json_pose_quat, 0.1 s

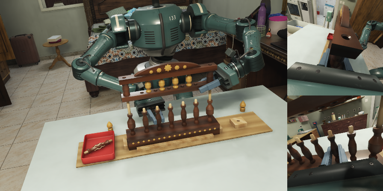R 618 -132 95, 98 15 -10, 15 -99 -1, 19. L 617 33 202, 0 -95 -32, -100 0 0, 33. Base. Camera 1441 -248 623, -89 8 -45, 14 98 -11
{"right": {"position": [0.618, -0.132, 0.095], "rotation": [0.053, -0.741, -0.051, -0.667], "gripper": 0.019}, "left": {"position": [0.617, 0.033, 0.202], "rotation": [0.410, 0.575, -0.575, 0.413], "gripper": 0.033}, "base": [0.000, 0.000, 0.000]}

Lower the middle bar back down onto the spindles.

{"right": {"position": [0.617, -0.133, 0.092], "rotation": [0.053, -0.748, -0.051, -0.660], "gripper": 0.031}, "left": {"position": [0.617, 0.034, 0.204], "rotation": [0.415, 0.572, -0.572, 0.417], "gripper": 0.000}}
